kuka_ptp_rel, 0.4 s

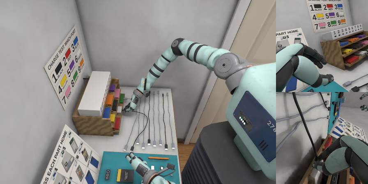R joints 34 79 -80 83 37 27 -37, 452 -443 48, 72 -17 -67, 24 97 1, 0, tips 15 31 104, 14 46 106, 6 38 53. L joints 45 28 -66 92 12 -14 80, 449 -99 142, 3 -72 -69, -78 42 -47, 26, tips 13 -20 104, 18 -58 105, 4 -58 105. Torso joints 320. Base. Camera 505 225 875, -14 -69 -71, -98 19 0

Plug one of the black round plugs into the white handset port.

R: PTP_REL {A1 0.78, A2 -0.37, A3 -0.62, A4 -0.91, A5 -0.71, A6 0.33, A7 0.93}
R: SET_index({index_x 0.5, index_y -0.5, index_z -1.0})
L: GRIP(26.1)
